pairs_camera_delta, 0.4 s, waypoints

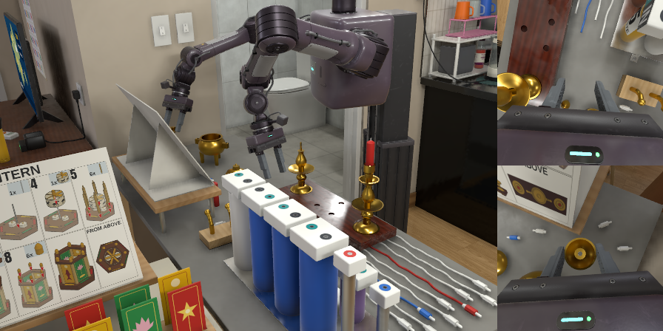R -294 -146 1848, -23 97 -3, -84 -18 51, 52. L 77 18 1421, 27 95 12, -76 29 -58, 50. Base. Camera 733, -5 -92 -39

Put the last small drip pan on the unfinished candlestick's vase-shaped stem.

R: position x=+41 y=+1 z=-9 rotation rx=-0.2 ry=+2.0 rz=+0.4 grip=-10 | L: position x=+1 y=+0 z=+1 rotation rx=+0.0 ry=+0.0 rz=+0.1
